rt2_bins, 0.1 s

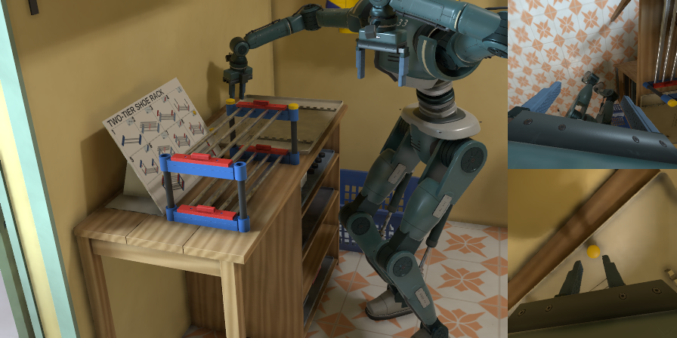R 453 -571 72, 7 -15 -99, -92 -39 0, 37. L 300 279 352, -1 0 -100, 48 -88 0, 110. Base. Camera 1023 1575 784, -25 -87 -42, -95 30 -5

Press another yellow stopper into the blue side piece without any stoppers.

0 128 127 128 128 128 128 169 128 128 128 128 128 128 0 128 128 128
